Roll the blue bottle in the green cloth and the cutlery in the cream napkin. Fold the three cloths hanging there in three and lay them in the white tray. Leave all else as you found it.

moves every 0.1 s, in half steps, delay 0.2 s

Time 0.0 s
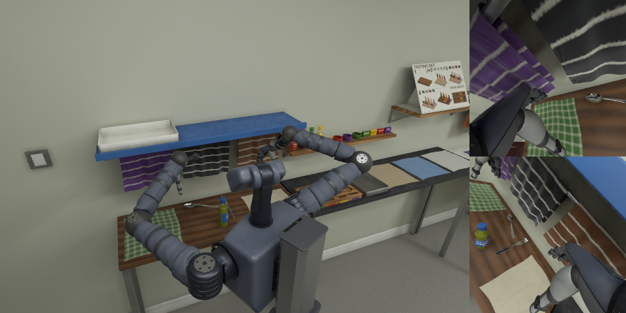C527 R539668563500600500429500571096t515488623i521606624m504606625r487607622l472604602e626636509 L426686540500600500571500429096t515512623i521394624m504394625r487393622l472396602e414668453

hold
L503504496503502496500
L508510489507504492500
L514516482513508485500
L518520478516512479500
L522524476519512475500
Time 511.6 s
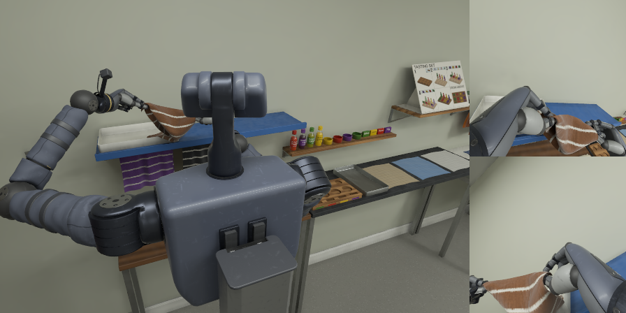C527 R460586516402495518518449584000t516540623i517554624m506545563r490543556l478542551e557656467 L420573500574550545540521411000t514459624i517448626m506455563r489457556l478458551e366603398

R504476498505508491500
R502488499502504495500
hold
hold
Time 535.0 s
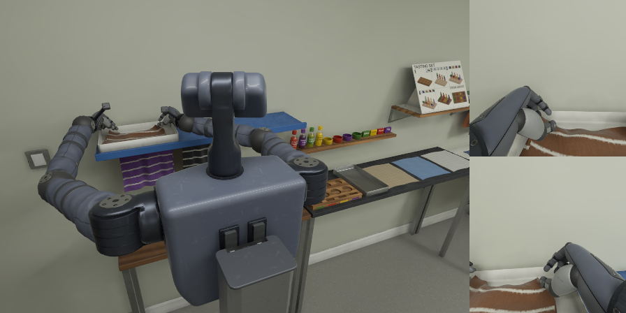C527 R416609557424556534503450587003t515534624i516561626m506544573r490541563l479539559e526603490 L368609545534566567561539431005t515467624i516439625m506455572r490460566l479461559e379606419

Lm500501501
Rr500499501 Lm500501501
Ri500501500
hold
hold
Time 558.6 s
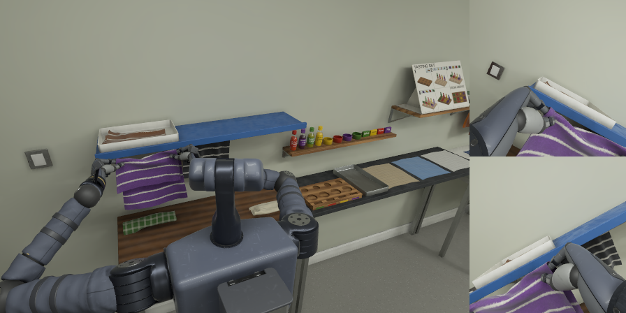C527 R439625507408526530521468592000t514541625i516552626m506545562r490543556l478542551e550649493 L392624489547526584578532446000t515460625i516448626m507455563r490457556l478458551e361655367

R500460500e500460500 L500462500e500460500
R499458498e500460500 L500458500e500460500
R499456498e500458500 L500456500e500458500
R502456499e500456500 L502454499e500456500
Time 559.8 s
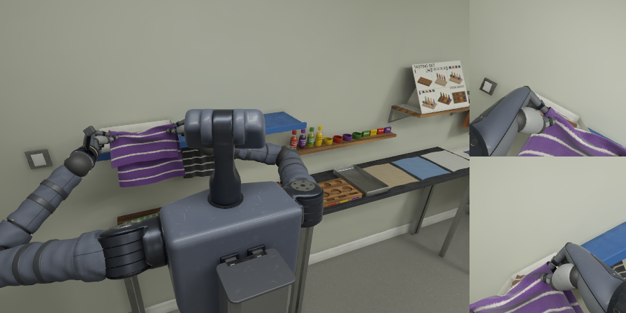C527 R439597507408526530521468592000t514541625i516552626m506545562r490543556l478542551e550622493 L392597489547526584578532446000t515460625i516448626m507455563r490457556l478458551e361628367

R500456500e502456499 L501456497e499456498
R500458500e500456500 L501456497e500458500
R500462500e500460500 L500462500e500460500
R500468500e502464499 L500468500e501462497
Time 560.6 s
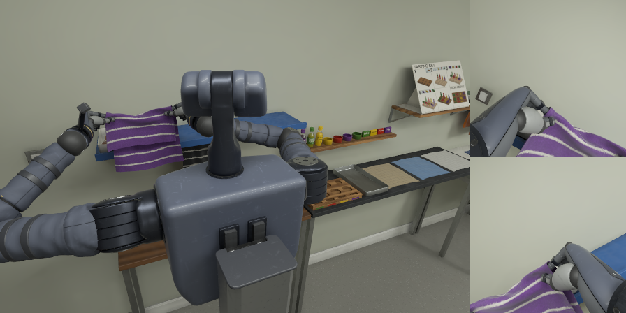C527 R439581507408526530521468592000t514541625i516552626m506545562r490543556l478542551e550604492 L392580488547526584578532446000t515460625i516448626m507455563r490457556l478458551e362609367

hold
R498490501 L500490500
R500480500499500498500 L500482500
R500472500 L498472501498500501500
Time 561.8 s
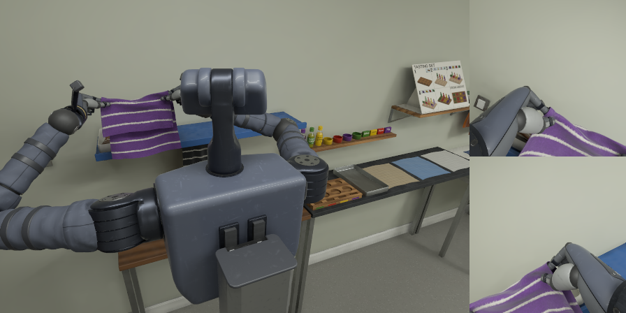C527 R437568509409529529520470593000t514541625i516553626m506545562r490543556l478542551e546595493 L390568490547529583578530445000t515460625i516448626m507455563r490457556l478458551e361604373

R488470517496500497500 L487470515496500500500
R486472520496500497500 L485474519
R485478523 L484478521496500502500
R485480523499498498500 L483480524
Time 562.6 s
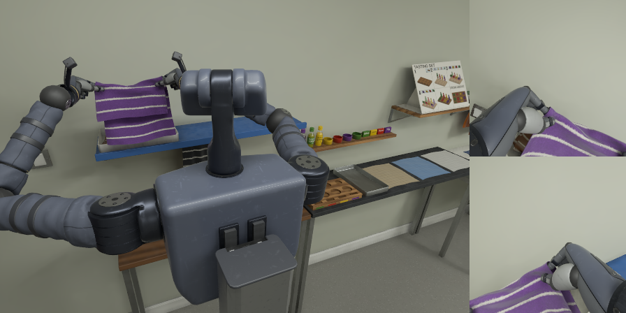C527 R431556518410534527517472594000t514541625i516553626m506545562r490543556l478542551e540586492 L383556499548534581577527443000t515460625i516448626m507455563r490457556l478458551e362599385

R484496530 L481496529497500499500
R485498532499500498500 L482498531497500499500
R485500532499500498500 L485500532498500501500
R486502531 L486502531
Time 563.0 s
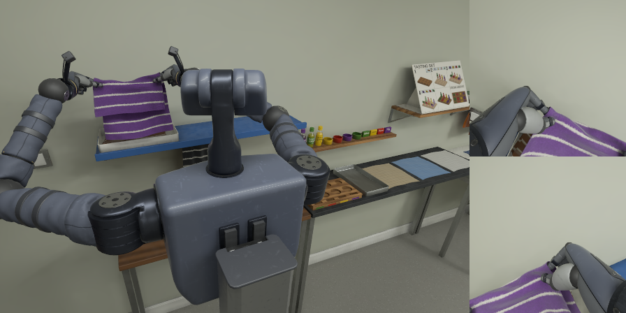C527 R427555524410536526517474595000t514541625i516553626m506545562r490543556l478542551e537583492 L379555505548536580577526442000t515460625i516448626m507455563r490457556l478458551e364597391

R488504530499500498500 L486504531498500501500
R488506530 L486506529
R487506529 L487508529498498501500
R491508522e493496499 L491508522
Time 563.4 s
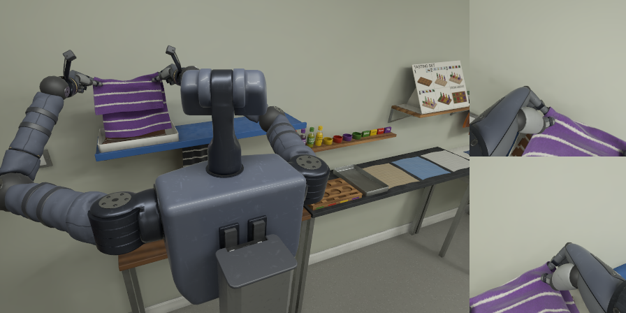C527 R424555531411538525516474595000t514541625i516553626m506545562r490543556l478542551e534583491 L376555513548537579577526441000t515460625i516448626m507455563r490457556l478458551e366596397

R495506516499500498500 L494504514
hold
hold
hold
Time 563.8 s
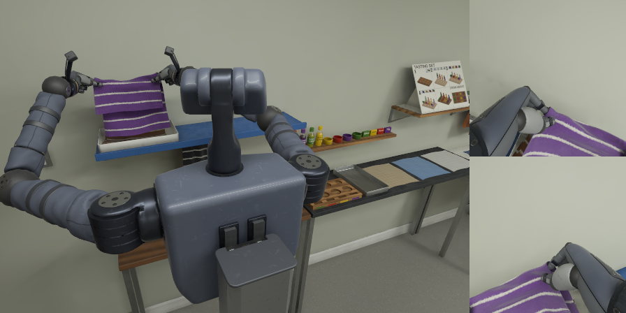C527 R422557536411539525516475595000t514541625i516553626m506545562r490543556l478542551e532583491 L374557517547538579577526442000t515460625i516448626m507455563r490457556l478458551e367596401

hold
R500500500
hold
L500500500
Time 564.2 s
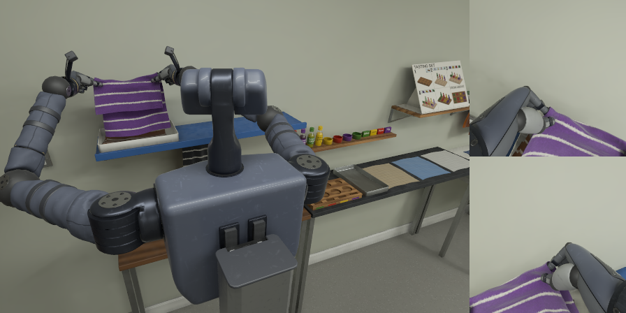C527 R422557536411539525516474595000t514541625i516553626m506545562r490543556l478542551e532583491 L374557517547538580577526442000t515460625i516448626m507455563r490457556l478458551e367596401

hold
hold
hold
hold
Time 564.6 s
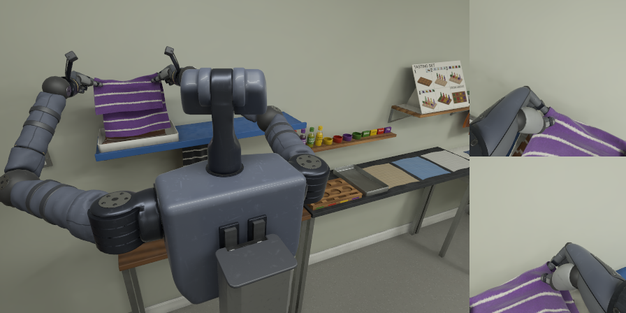C527 R422557536411539525516474595000t514541625i516553626m506545562r490543556l478542551e532583491 L374557517547538580577526442000t515460625i516448626m507455563r490457556l478458551e367596401

hold
hold
hold
L500500500499502498500
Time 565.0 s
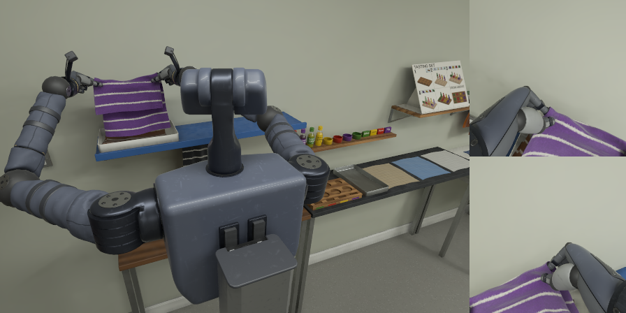C527 R422557536411539525516474595000t514541625i516553626m506545562r490543556l478542551e532583491 L374557517547538580577526442000t515460625i516448626m507455563r490457556l478458551e367596401

hold
R500502500 L500502500
R499506498 L496506502
R497512499 L494512505
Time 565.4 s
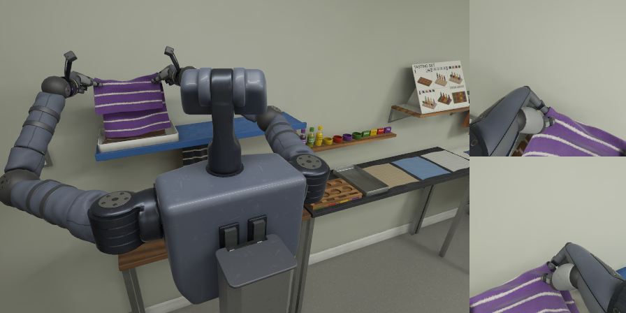C527 R422557536411539525516474595000t514541625i516553626m506545562r490543556l478542551e532583491 L374557517548538579577525441000t515460625i516448626m507455563r490457556l478458551e367596401

R496518500498502501500 L492518506
R495522503 L493522508
R496524504 L493524508
R496524504501500502500 L495524509
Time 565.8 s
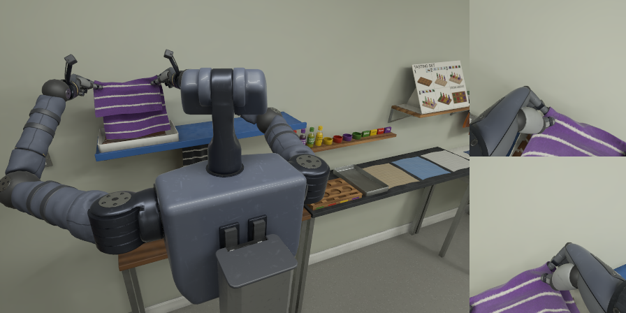C527 R421560536411539526517475595000t514541625i516553626m506545562r490543556l478542551e531585491 L373560518548538579577525441000t515460625i516448626m507455563r490457556l478458551e367597401

R498524505 L497524508498500501500
R499524507 L497522508
R499524507 L497524508
R496522511 L496524511
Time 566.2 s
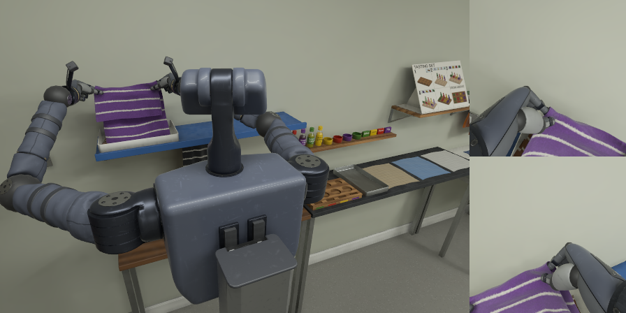C527 R420566537411538526517475595000t514541625i516553626m506545562r490543556l478542551e531588491 L372566520548539579577525441000t515460625i516448626m507455563r490457556l478458551e367599401

R495520516 L494518514
R492514520 L491514518e504500507
R491512522e493498499 L493514521e504496513
R493510521 L493510521
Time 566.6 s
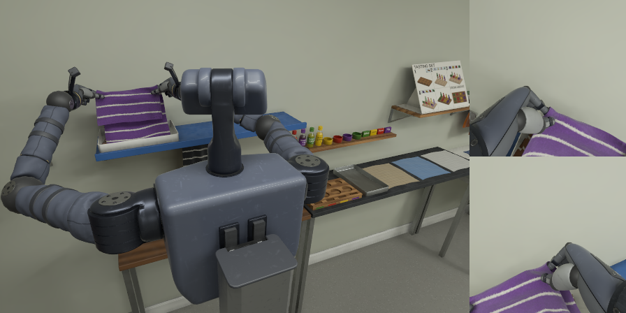C527 R419570540411538526517475595000t514541625i516553626m506545562r490543556l478542551e531591491 L370570523548539579577525441000t515460625i516448626m507455563r490457556l478458551e368601402

R495510521 L493510521
R493512521 L492512520
R492512520 L492512520
R492514520 L492512520
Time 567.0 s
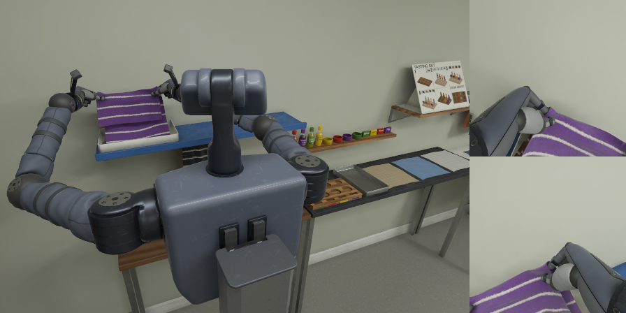C527 R418573545411538526517475595000t514541625i516553626m506545562r490543556l478542551e529592491 L369573528548539579577525441000t515460625i516448626m507455563r490457556l478458551e370601405

R493514521 L492514520
R492514520 L493514521
R494514519 L492514520
R494514519 L494514519
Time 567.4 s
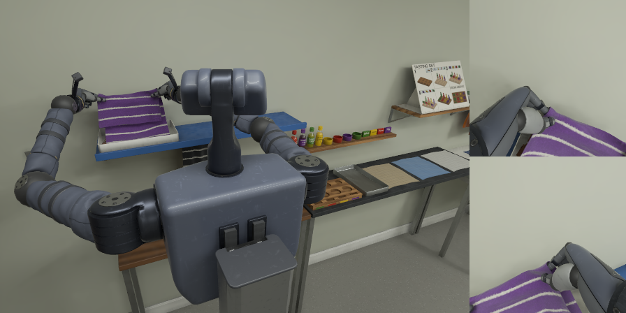C527 R416576550411538526517475595000t514541625i516553626m506545562r490543556l478542551e526593490 L367576532548539578577525441000t515460625i516448626m507455563r490457556l478458551e372602409

R494514519 L494514519
R494516519 L492516520
R494516519499500498500 L492516520
R494516519 L493516517498500501500
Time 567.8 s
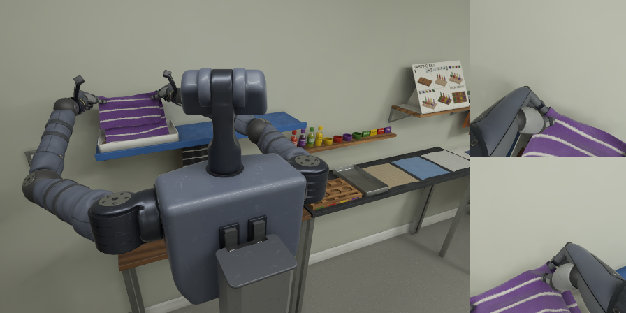C527 R414579554411538526517475595000t514541625i516553626m506545562r490543556l478542551e524594489 L365579537548539578577525441000t515460625i516448626m507455563r490457556l478458551e374602412

R493514517499500498500 L495516516496498502500
R493516517498500496500 L493516517
R493516517498502496500 L494516519498500501500
R495518516 L493516517497500499500
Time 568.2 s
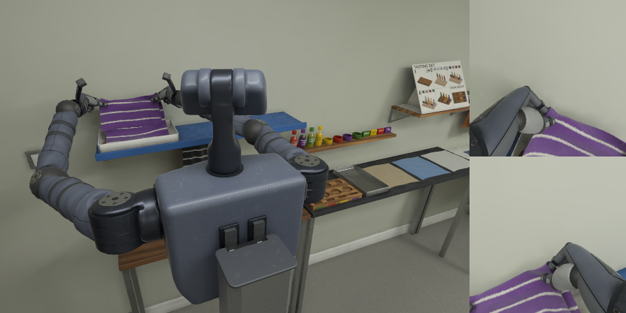C527 R412583558412539525516476596000t514541625i516553626m506545562r490543556l478542551e520594488 L364583541548540578577524441000t515460625i516448626m507455563r490457556l478458551e376602416

R495518516499500498500 L495518516
R495516516499500498500 L495516513496498502500
R496512511 L496512511
R498506505499500498500e495492498 L498506505e504498504
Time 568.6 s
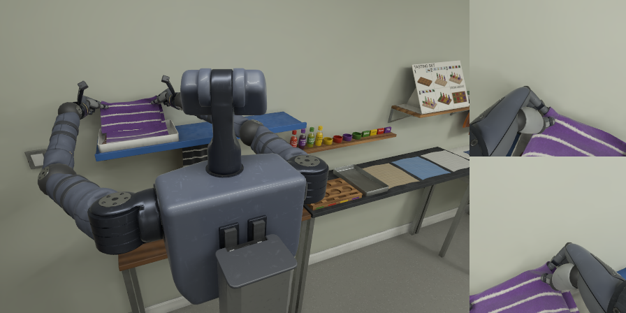C527 R411587562413541525516476596000t514541625i516553626m506545562r490543556l478542551e517594487 L362587545548541578577523440000t515460625i516448626m507455563r490457556l478458551e379602420

R501502502 Le499496503
hold
hold
L500500500
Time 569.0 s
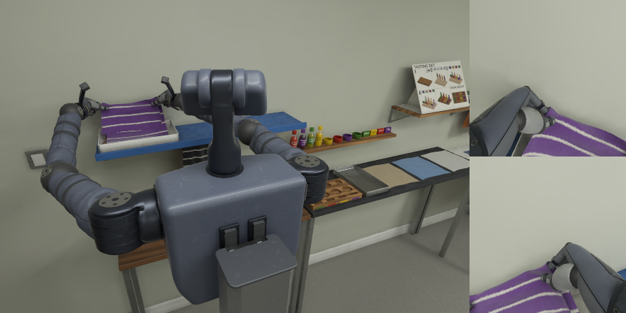C527 R410588563413542525516476596000t514541625i516553626m506545562r490543556l478542551e515593486 L362589546547543577577523441000t515460625i516448626m507455563r490457556l478458551e380601422

hold
hold
hold
hold
R503500496 L504500494
